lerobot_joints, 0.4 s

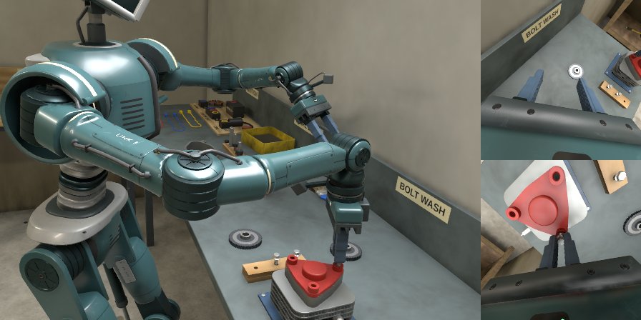R joints 80 24 -80 68 -103 91 -145, 580 -149 136, 5 -2 -100, -13 99 -3, 12. L joints 68 60 -60 110 -110 60 17, 556 216 249, 61 -36 -71, -51 -86 -1, 60. Torso joints 458. Base. Camera 494 -891 606, -14 92 -37, 98 17 5
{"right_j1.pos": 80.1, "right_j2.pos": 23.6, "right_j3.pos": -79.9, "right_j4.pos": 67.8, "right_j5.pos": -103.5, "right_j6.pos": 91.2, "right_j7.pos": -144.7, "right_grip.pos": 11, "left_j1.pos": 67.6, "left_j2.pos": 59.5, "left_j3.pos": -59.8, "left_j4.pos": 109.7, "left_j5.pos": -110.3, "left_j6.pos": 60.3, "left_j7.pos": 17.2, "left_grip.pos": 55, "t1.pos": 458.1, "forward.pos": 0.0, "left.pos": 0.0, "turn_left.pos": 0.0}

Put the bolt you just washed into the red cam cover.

{"right_j1.pos": 79.2, "right_j2.pos": 23.4, "right_j3.pos": -80.3, "right_j4.pos": 67.2, "right_j5.pos": -104.0, "right_j6.pos": 90.1, "right_j7.pos": -144.9, "right_grip.pos": 0, "left_j1.pos": 67.6, "left_j2.pos": 59.4, "left_j3.pos": -59.8, "left_j4.pos": 109.6, "left_j5.pos": -110.3, "left_j6.pos": 60.3, "left_j7.pos": 17.1, "left_grip.pos": 55, "t1.pos": 458.1, "forward.pos": -0.1, "left.pos": 0.2, "turn_left.pos": 0.0}
